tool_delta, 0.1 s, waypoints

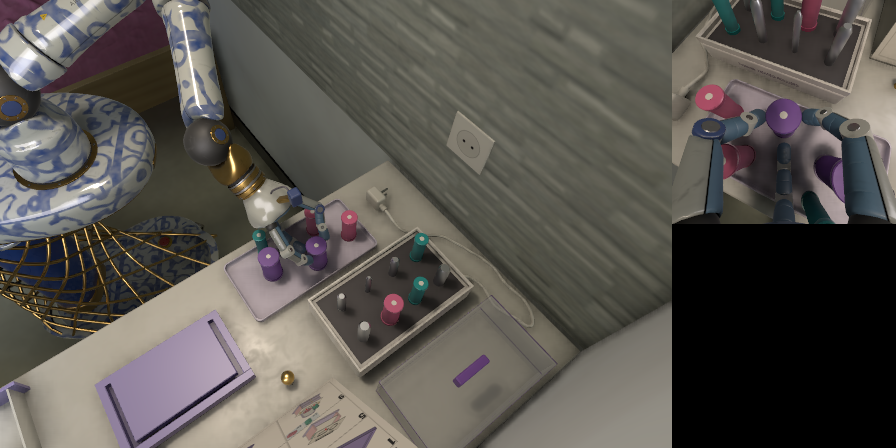R -51 696 376, 60 72 -35, -75 35 -56, 46, tips 0 -31 146, 27 16 146, -27 16 146. Base. Camera 749, 0 85 52, 100 0 0

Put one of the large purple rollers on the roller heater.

R500500500500499499491t500504500i496497499m504497499 B500501500
